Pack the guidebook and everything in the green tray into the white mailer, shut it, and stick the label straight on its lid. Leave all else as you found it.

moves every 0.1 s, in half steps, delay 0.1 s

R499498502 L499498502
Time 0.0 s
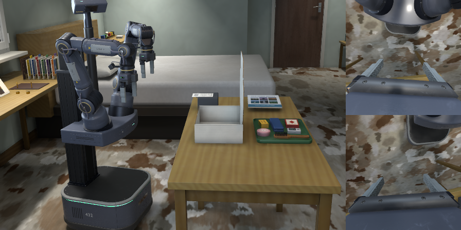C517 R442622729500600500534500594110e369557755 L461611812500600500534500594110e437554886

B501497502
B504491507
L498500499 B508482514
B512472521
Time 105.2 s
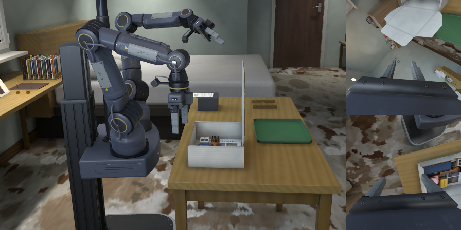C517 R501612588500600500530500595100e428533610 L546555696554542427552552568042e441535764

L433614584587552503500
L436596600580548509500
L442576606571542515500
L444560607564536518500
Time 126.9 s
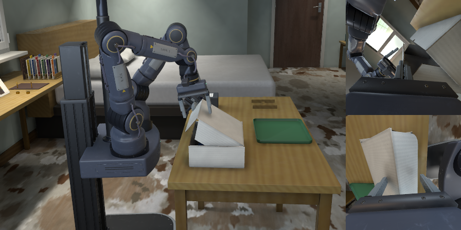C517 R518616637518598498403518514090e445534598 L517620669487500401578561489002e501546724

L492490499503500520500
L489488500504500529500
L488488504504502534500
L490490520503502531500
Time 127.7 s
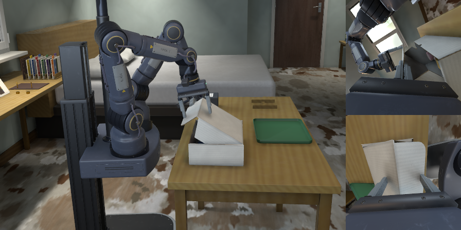C517 R518616637518598498403518514090e445534598 L516617676486501401556583493002e497543728

L540492520520512476500
L543490500523516473500
L545490496523516473500
L546490498523514474500
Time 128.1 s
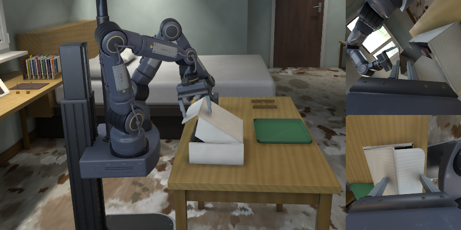C517 R518616637518598498403518514090e445534598 L524616683478517404567574498020e494541729

L548490499523512473500
L548490499523512473500e492496477
L546490498523514474500
L544494491523514474500
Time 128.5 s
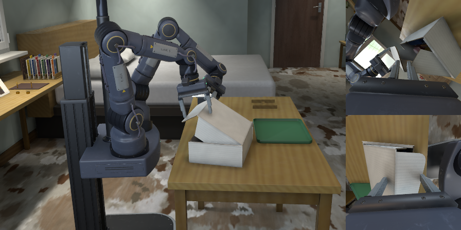C517 R519616637518598498403518514091e445534598 L535614683474538411580560502020e492540726

L545500483523514474480
L548506471523514473500
L550514459525514473500
L549522444525512473500e510520440
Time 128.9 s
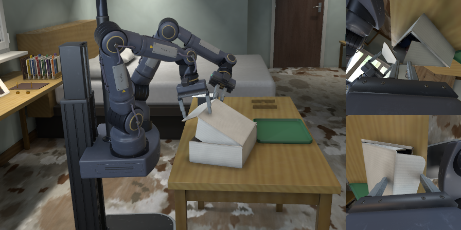C517 R518616637518598498403518514090e445534598 L545613679474557422590543501018e492541720

L546530432523514473500e511524432
L545532423523514473500e512530430
L546534419523514474500e514536430
L549536418523514474500e515542429
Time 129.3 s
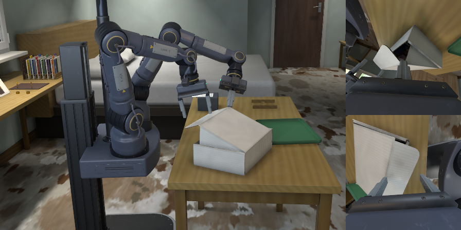C517 R518616637518598498403518514090e445534598 L557620664480577439597523497000e496548703

L546536419523512474500e514546430
L542538420522512476500e511550433
L535540421519512477500e511554438
L520542433513508484500e507546449
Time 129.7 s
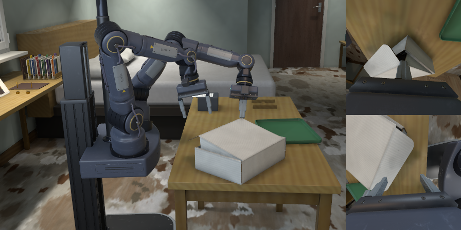C517 R518616637518598498403518514090e445534598 L566626649488587452599508491000e498555693

L503540448506504490500
L491538456
L484538459501500498500
L482538463
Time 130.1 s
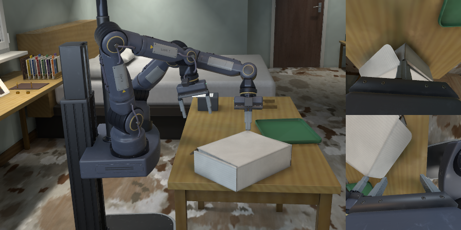C517 R518616637518598498403518514090e445534598 L568635637494591459599500486000e499563684

L482544469
L483546476
L501500498500500500510
L501500503500500500505
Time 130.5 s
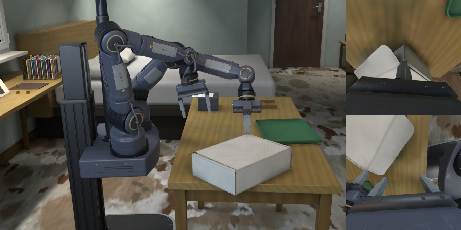C517 R518616637518598498403518514090e446534598 L567635632497591458599498487000e497564682

L502502501500500500500
hold
hold
L497502503
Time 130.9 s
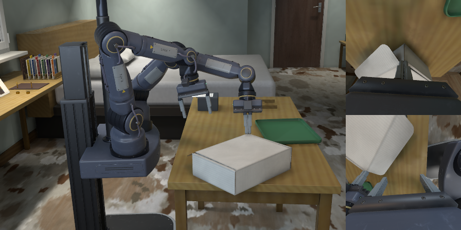C517 R518616637518598498403518514090e445534598 L567635632497591458599498487000e498563682

L497500503
R497496501 L499496504500500500524
R497480501 L498476506499500502500
R499464502 L501456509498498506500
R499454504 L501452515496494516500
R499454504 L501464520492490525500
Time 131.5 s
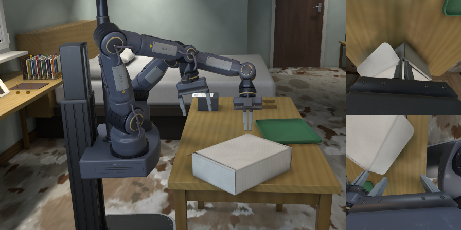C517 R518612636518598498403518514090e444535597 L567631632495591458599499487012e498562684

R499452502 L502470522490488531500
R497454501 L501472520488488532500
R497456503 L501472520487488534500
R497462503 L500472522489488534500
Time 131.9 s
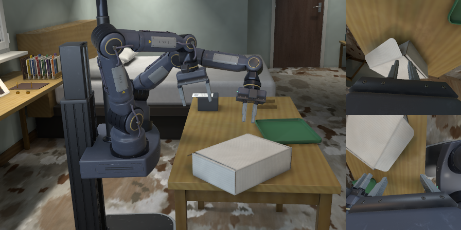C517 R518602637518598498403518514090e443536595 L568623636479584450597522496024e508566692

R499476502 L500474522490488532500
L500472522490488532500
L501472520490490532500
L503472520488490532500
